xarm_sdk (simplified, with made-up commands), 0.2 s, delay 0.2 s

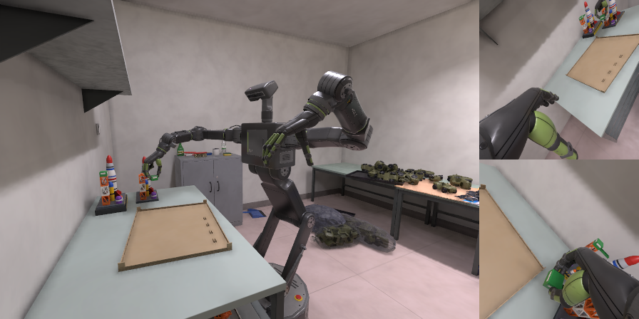R 556 -343 192, 0 1 -100, 100 4 0, 29, tips 15 24 124, 24 68 125, 7 68 125, -11 42 56, -22 42 51. L 442 501 364, 1 -1 -100, -76 65 -1, 96, tips 15 12 123, 21 -106 124, 4 -106 125, -13 -107 122, -28 -104 102. Base. Camera 910 880 459, -61 -78 -15, -79 62 0
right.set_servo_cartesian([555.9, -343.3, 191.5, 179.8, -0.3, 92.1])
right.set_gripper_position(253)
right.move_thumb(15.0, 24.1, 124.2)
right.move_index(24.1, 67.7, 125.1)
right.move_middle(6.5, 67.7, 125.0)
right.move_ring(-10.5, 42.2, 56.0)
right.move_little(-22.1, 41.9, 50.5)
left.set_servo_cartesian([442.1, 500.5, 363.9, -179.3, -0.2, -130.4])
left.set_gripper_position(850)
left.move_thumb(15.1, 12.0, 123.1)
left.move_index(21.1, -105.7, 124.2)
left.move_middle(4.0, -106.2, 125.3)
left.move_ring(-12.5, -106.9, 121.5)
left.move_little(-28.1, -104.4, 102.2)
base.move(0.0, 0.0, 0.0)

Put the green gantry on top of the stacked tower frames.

right.set_servo_cartesian([567.2, -435.3, 225.0, 180.0, -0.2, 83.7])
right.set_gripper_position(124)
right.move_thumb(17.0, 44.9, 118.2)
right.move_index(22.6, 57.5, 122.6)
right.move_middle(6.0, 57.5, 121.1)
right.move_ring(-10.8, 42.4, 55.8)
right.move_little(-21.7, 41.9, 50.4)
left.set_servo_cartesian([442.0, 500.4, 364.2, -179.3, -0.2, -130.4])
base.move(0.0, -0.2, 0.0)
